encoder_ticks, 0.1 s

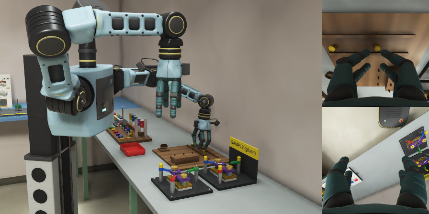R joints -10 132 31 109 -45 90 125, 389 -270 381, 0 0 -100, 0 100 0, 112, tips 19 -66 131, 19 66 131, -19 66 131, -19 -66 131. L joints 91 70 -112 85 -83 73 -45, 452 428 54, -9 -6 -99, 53 -85 0, 23, tips 18 19 131, 19 -19 131, -19 -19 131, -19 19 131. Torso joints 664. Base. Camera 509 -1156 566, -16 97 -20, 99 16 1
1938,3552,2406,3290,1533,3076,3471,112,19,-66,131,19,66,131,-19,66,131,-19,-66,131,3079,2845,775,3017,1102,2877,1534,23,18,19,131,19,-19,131,-19,-19,131,-19,19,131,664,0,0,2048

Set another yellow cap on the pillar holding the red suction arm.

1937,3552,2406,3290,1533,3076,3471,112,19,-66,131,19,66,131,-19,66,131,-19,-66,131,3071,2837,773,3013,1102,2867,1537,22,18,20,131,19,-19,131,-19,-19,131,-19,19,131,664,0,0,2048
